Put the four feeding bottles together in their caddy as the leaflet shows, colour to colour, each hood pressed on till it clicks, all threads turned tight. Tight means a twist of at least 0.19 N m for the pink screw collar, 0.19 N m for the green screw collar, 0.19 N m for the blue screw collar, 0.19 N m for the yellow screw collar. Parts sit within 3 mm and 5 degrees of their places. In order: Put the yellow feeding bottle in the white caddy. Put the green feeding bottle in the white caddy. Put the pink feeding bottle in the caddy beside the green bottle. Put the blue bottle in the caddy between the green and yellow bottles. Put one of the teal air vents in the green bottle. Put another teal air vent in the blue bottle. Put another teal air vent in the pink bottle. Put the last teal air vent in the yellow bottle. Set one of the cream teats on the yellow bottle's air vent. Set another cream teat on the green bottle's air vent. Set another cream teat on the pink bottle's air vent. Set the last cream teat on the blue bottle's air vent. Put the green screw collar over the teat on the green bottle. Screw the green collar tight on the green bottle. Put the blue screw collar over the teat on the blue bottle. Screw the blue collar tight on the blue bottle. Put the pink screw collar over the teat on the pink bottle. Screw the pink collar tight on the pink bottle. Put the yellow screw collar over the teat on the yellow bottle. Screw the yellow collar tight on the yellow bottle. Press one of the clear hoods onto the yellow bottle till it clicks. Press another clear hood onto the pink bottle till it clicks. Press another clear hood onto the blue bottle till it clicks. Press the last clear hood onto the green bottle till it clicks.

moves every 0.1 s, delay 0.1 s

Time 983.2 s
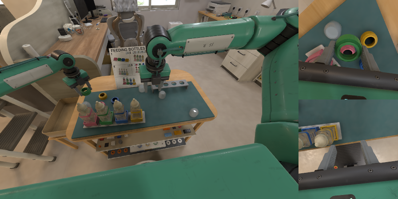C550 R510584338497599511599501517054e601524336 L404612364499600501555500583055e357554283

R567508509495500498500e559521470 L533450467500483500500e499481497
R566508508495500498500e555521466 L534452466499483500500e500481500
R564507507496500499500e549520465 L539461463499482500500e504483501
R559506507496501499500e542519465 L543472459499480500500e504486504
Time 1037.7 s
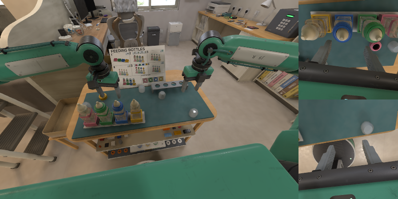C550 R554590345500600500599500517061e641539311 L456591336500600500400500498071e371539299

L485499508501447500500e493496492
L485500507500447500500e494497493
L485501507500447500500e494498493
L485501508500447500500e494498493
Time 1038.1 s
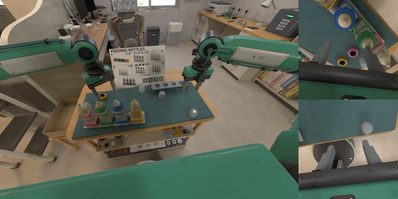C550 R554591345500600500599500517061e641539311 L450591340500600500430500429071e368538295

L486501508500447500500e494497493
L486501507500447500500e495498494
L486502507501447500500e495499494
L485504508501447500500e495499494
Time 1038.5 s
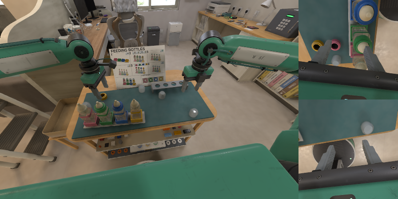C550 R554590345500600500599500517061e641539311 L444592343500600500499500400071e366536292

L485505508500447500500e496499495
L485507507500447500500e497500496
L486509507500447500500e496501496
L485512507500447499500e496503496
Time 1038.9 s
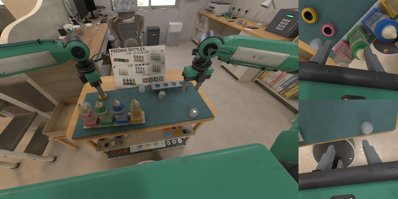C550 R554590345500600500599500517061e641539311 L438594347500600500569500428071e364536289

L485514507500447499500e497504497
L485519508500447500500e497506498
L486523508500447500500e498508500
L486529508500447500500e498511501
